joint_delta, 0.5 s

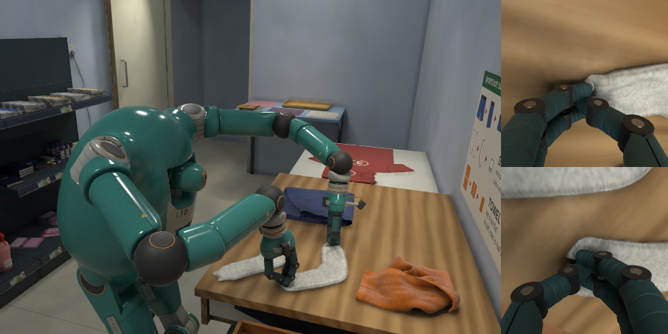R joints 73 55 -57 113 72 -82 25, 462 -113 878, 16 18 -97, 67 70 24, 0, tips 0 -1 144, 12 -1 146, -12 -2 145. L joints 92 51 -78 81 -82 69 -35, 560 122 878, 3 -24 -97, 13 -96 24, 0, tips 0 -1 144, 12 -1 146, -12 -2 146. Torso joints 458. Base. Camera 623 -974 1476, -27 91 -33, 96 29 3

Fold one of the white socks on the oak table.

R516507499504516496504595t500437499i500553500m500556501 L510504504502506511502588t500553502i500445500m500448500 B500500500
